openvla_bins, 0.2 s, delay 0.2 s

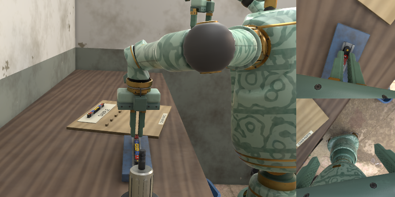R 210 -271 1317, -4 97 23, 59 -16 79, 110. L -32 93 908, -6 95 31, 99 1 17, 9. Camera 1205, 5 -97 -23

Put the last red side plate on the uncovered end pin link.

128 128 128 128 128 128 255 128 128 128 128 128 128 16
